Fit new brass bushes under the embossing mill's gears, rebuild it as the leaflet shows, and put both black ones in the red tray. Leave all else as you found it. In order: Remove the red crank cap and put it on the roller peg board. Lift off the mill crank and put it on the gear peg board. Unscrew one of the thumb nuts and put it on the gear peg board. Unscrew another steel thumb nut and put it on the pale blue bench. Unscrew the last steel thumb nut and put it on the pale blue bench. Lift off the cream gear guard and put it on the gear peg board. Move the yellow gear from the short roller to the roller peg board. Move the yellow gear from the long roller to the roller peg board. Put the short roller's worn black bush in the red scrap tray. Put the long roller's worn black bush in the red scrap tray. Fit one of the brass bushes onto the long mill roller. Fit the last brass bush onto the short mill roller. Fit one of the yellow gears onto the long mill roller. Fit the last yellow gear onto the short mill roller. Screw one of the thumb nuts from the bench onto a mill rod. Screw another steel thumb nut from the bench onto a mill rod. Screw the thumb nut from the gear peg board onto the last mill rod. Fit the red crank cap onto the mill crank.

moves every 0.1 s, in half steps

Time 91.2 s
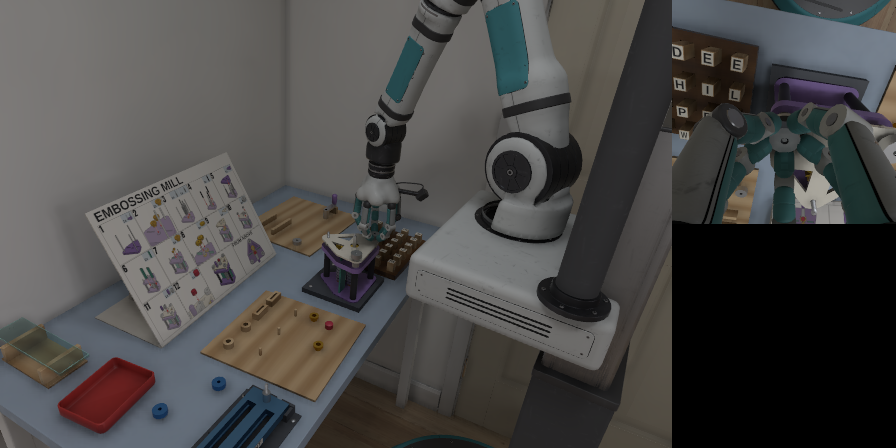C528 R528639502500600500404500471020t500483646i517494646m511515646r489515647l483494646e558487464

R500498498500394500500
R501498498500394500500
R501498498500396500500
R501498498500396500500
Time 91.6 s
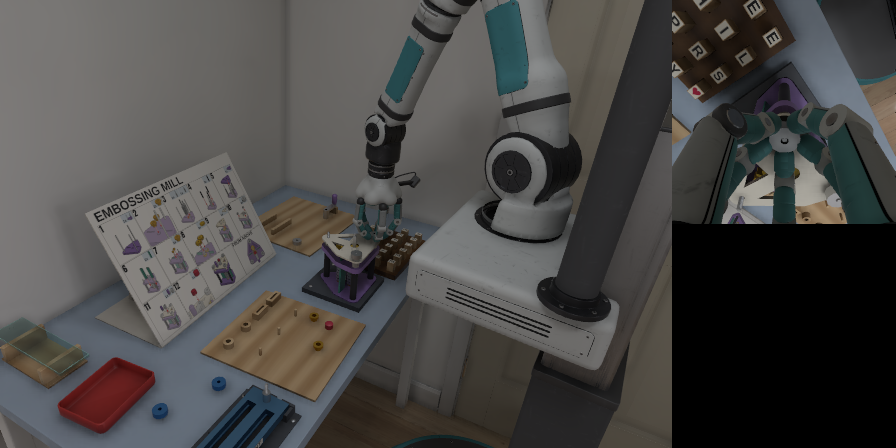C528 R527639502500600500463500407020t500483647i517494646m511515646r489515646l483494646e558487463

R501498498500394500500
R502498500500394500500t500510495i487504493m492489493r510489492l512505493
R502498500500410500500t500505498i494502497m496495497r505495497l506502497
R502498500500432500500t500499500i500499500m499500500r500499500l500499500
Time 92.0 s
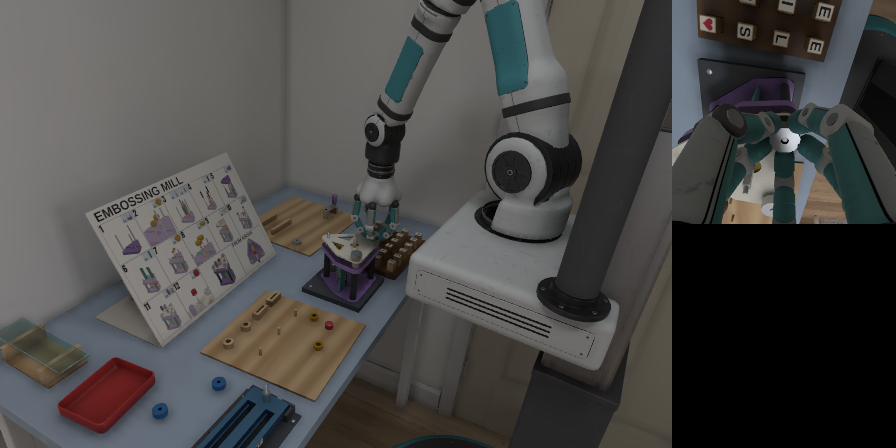C528 R527639502500600500533500406021t500482647i518494647m512516646r489515647l483494646e558487463

R502498500500476500500m500501500r500501500l499500500
R502498500500524500500t500499500i500499500m501500500r500501500
R502500500500564502500i501500499m501500499r500501499l499500499
R502500500500590502500t500498499i502500499m501501499r499501499l499499499
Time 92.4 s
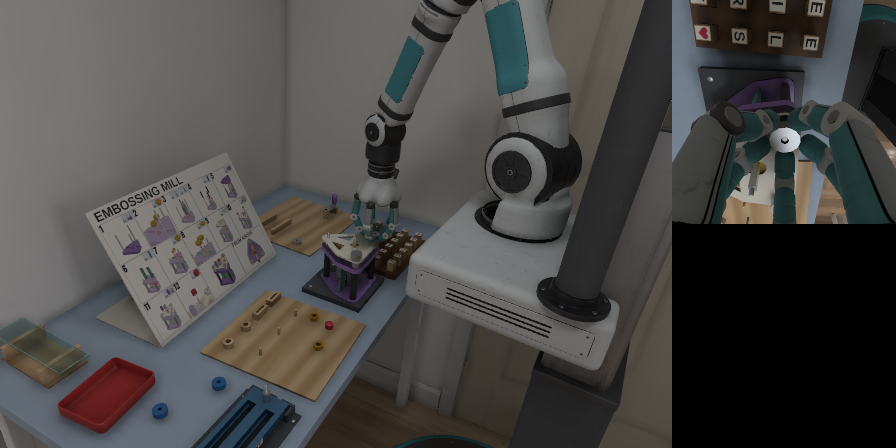C528 R527639502500600500508500400025t500480647i519493647m513517646r489517647l481494646e558487463

R502498500500602500500t500494500i505499500m503505500r497504500l495498500
R502498500500604500500t500495499r497504500
R502498500500604500500t500497500i503499500m502503501r498503500
R502500500500606500500i501500500m500500501r499501500
